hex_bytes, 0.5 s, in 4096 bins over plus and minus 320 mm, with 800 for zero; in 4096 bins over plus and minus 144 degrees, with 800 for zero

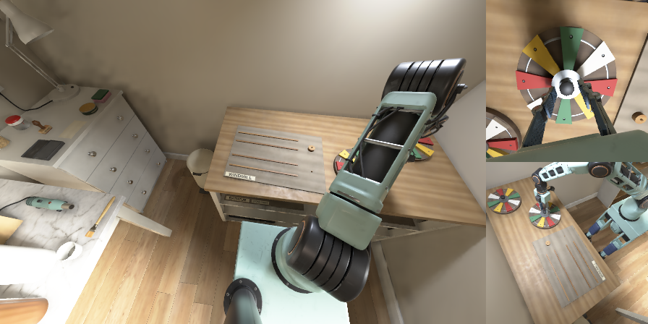R 603 651 407, -1 100 0, -98 -1 -20, 52. Base. Camera 1506, 0 84 54, 100 0 0

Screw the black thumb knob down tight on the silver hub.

80B8246CB8008017C654A800800800
